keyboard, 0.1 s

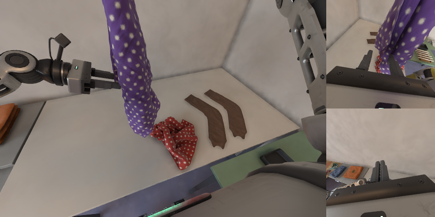R -85 -150 299, -66 27 70, 73 0 69, 2. L -159 224 323, 85 41 33, 36 0 -93, 45. Base. Head -17 49. Camera 1346, 0 75 66, 100 0 0

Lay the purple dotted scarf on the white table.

R> z3
